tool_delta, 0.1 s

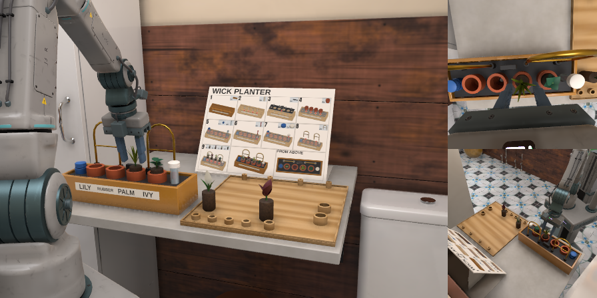R -244 298 1069, 7 98 18, 95 -1 -32, 43. Camera 427, -1 25 97, 100 2 0

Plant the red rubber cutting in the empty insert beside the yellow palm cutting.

R501507457500500501500
